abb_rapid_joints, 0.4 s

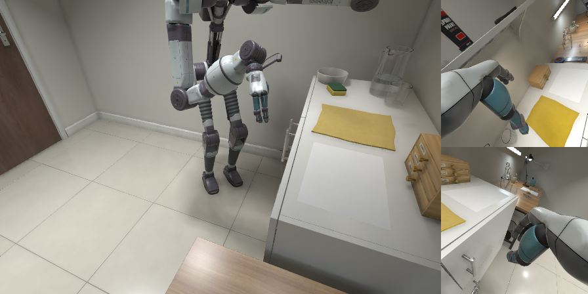R joints 31 8 -33 128 -25 -101 64, 596 -50 894, 25 14 -96, 80 -59 12, 40, tips 21 28 153, 30 88 155, 6 88 154. L joints 102 54 -44 121 58 -105 56, 669 262 1325, 17 2 -99, -98 -14 -17, 119, tips 22 14 152, 30 -130 154, 6 -130 154. Torso joints 487. Camera 1300 -513 1333, -76 30 -58, 38 93 -2
T_ROB_R: MoveAbsJ [31.1,8.0,-32.6,128.0,-25.2,-100.7,63.8], vmax, fine, tool0;
T_ROB_R: g_MoveTo 39.6;
T_ROB_R: Set_thumb [21.3,28.0,153.2];
T_ROB_R: Set_index [29.7,87.9,154.7];
T_ROB_R: Set_middle [5.9,88.2,154.2];
T_ROB_L: MoveAbsJ [101.8,54.1,-44.2,121.2,58.1,-105.2,56.2], vmax, fine, tool0;
T_ROB_L: g_MoveTo 119.0;
T_ROB_L: Set_thumb [21.5,13.6,151.9];
T_ROB_L: Set_index [29.9,-129.6,153.6];
T_ROB_L: Set_middle [5.8,-130.1,154.5];
Set_torso [486.7];

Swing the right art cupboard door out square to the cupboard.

T_ROB_R: MoveAbsJ [31.9,-1.1,-36.0,118.7,-31.4,-103.6,71.8], vmax, fine, tool0;
T_ROB_R: g_MoveTo 40.2;
T_ROB_R: Set_thumb [21.4,27.7,153.3];
T_ROB_R: Set_index [29.7,88.4,154.8];
T_ROB_R: Set_middle [5.9,88.2,154.4];
T_ROB_L: MoveAbsJ [101.8,54.2,-44.1,121.2,58.2,-105.2,56.2], vmax, fine, tool0;
